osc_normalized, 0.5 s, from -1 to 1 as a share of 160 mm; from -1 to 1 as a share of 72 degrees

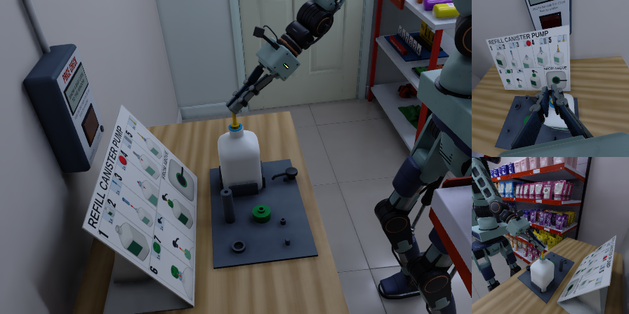R 627 -37 261, 78 16 -61, 20 -98 0, 8. Camera 716 903 804, -6 -80 -60, -98 15 -10

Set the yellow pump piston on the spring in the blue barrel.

[0.002, 0.003, -0.051, 0.000, 0.000, 0.000, 1.00]
